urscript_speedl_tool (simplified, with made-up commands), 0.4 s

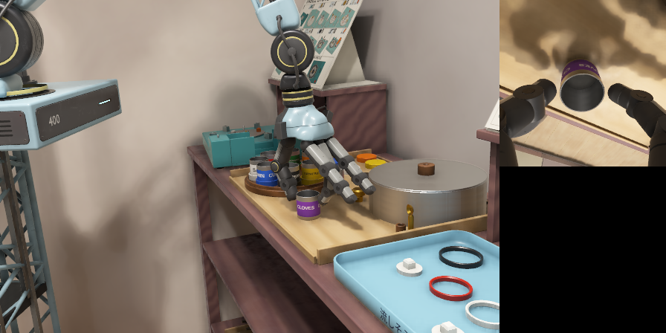R 90 340 1036, 4 100 -5, 71 -7 -70, 55, tips 0 -41 176, 30 125 157, 0 38 178, -30 125 157. Camera 402, -2 26 97, 100 7 0

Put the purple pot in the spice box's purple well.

speedl(in_tool([0.001, -0.001, 0.003, 0.00, 0.00, 0.00]), a=5)
rq_move(208)
set_thumb([0.000, 0.017, -0.003])
set_index([0.000, -0.010, 0.008])
set_middle([0.000, -0.030, -0.007])
set_ring([0.000, -0.011, 0.010])
